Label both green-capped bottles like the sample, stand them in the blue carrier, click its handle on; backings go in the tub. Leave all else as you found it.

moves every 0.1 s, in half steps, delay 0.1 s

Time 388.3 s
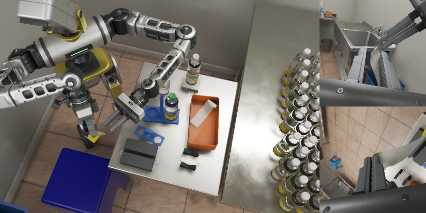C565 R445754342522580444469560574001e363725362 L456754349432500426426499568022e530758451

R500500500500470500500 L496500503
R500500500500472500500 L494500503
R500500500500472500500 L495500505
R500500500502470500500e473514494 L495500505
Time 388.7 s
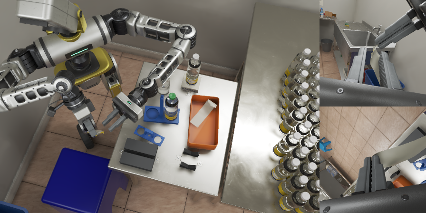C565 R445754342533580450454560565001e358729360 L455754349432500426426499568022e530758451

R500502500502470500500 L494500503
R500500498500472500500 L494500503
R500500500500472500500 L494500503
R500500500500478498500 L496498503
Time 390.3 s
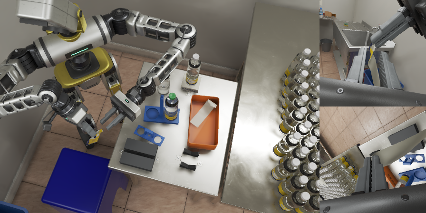C565 R445754342549580465435560546001e350735358 L453754351432500426426499568022e530757451

hold
hold
hold
hold
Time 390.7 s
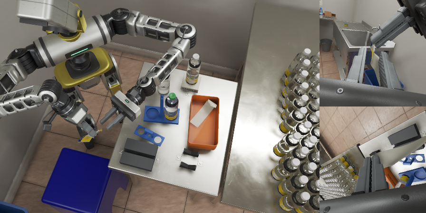C565 R445754342549580465435560546001e350735358 L453754351432500426426499568022e530757451

hold
hold
hold
hold
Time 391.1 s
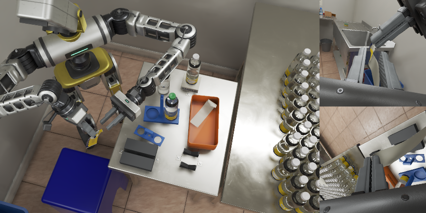C565 R445754342549580465435560546001e350735358 L453754351432500426426499568022e530757451

hold
hold
hold
hold
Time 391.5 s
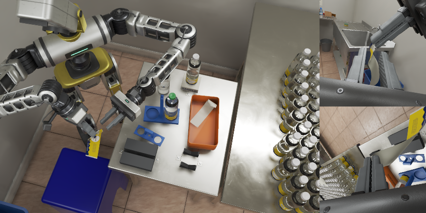C565 R445754342549580465435560546001e350735358 L453754351432500426426499568022e530757451

hold
hold
hold
hold
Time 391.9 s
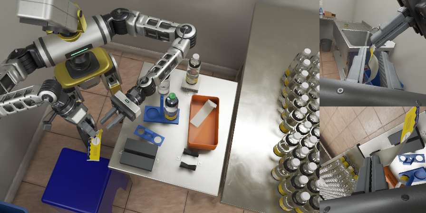C565 R445754342549580465435560546001e350735358 L453754351432500426426499568022e530757451

hold
hold
hold
hold
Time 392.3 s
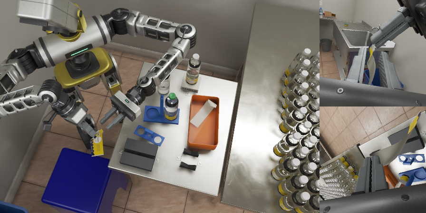C565 R445754342549580465435560546001e350735358 L453754351432500426426499568022e530757451

hold
hold
hold
hold
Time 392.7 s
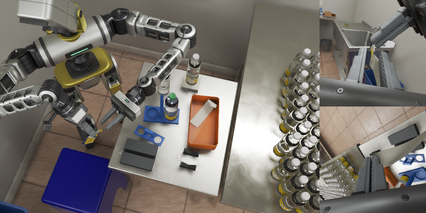C565 R445754342549580465435560546001e350735358 L453754351432500426426499568022e530757451

hold
hold
hold
hold
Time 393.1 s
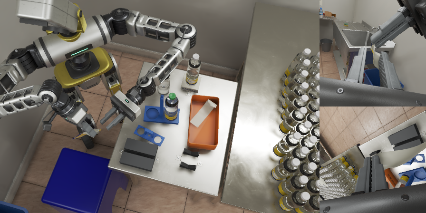C565 R445754342549580465435560546001e350735358 L453754351432500426426499568022e530757451

hold
L498498500494502503490
L496496499489504508500
L493496495484504513500
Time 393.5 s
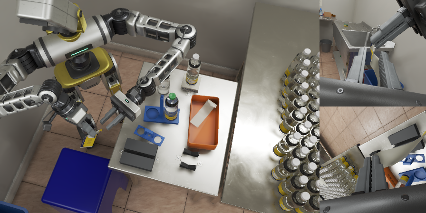C565 R445754342549580465435560546001e350735358 L452754351432497427427500568012e530762450

L495494493480504515500
L495498495483502511500
L495502495489500506500
L495502495494500503500
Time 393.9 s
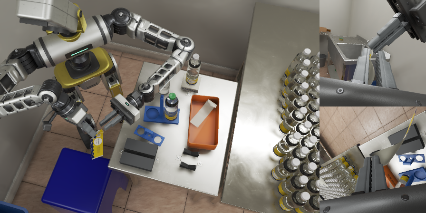C565 R445754342549580465435560546001e350735358 L451753350431482430428503570012e527778447

L495504495
L495504495
hold
L498502498
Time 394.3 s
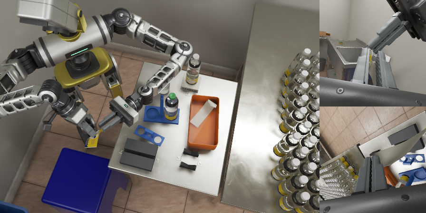C565 R445754342549580465435560546001e350735358 L450754348431481430428503570012e526779446

L500500500500500500496
hold
hold
hold
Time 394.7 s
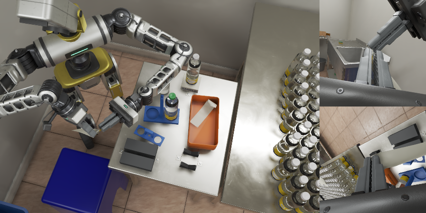C565 R445754342549580465435560546001e350735358 L450754348431481430428503570006e526779446

hold
hold
hold
hold
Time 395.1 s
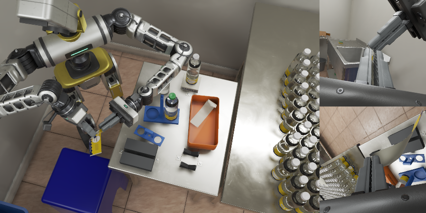C565 R445754342549580465435560546001e350735358 L450754348431481430428503570006e526779446

hold
hold
hold
hold
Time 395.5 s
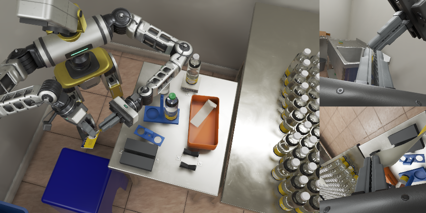C565 R445754342549580465435560546001e350735358 L450754348431481430428503570006e526779446

hold
hold
hold
hold
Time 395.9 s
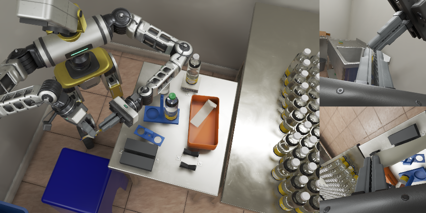C565 R445754342549580465435560546001e350735358 L450754348431481430428503570006e526779446

L498502500500500500494
hold
L500500500
hold
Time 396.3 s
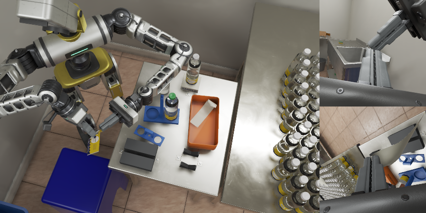C565 R445754342549580465435560546001e350735358 L450754348431481430428503570001e526779446

hold
hold
hold
hold
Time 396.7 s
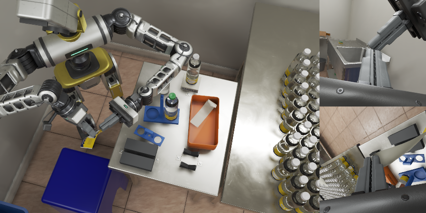C565 R445754342549580465435560546001e350735358 L450754348431481430428503570001e526779446

hold
hold
hold
hold
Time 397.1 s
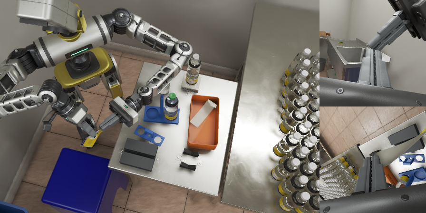C565 R445754342549580465435560546001e350735358 L450754348431481430428503570001e526779446

hold
hold
hold
hold
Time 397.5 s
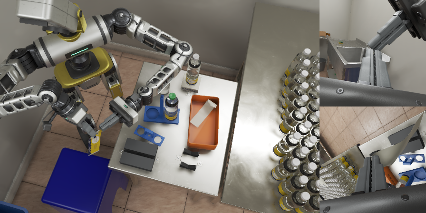C565 R445754342549580465435560546001e350735358 L450754348431481430428503570001e526779446

hold
hold
hold
hold
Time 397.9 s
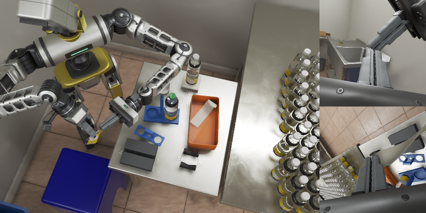C565 R445754342549580465435560546001e350735358 L450754348431481430428503570001e526779446

hold
hold
hold
hold
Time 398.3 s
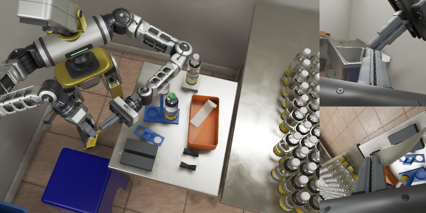C565 R445754342549580465435560546001e350735358 L450754348431481430428503570001e526779446

hold
hold
hold
hold
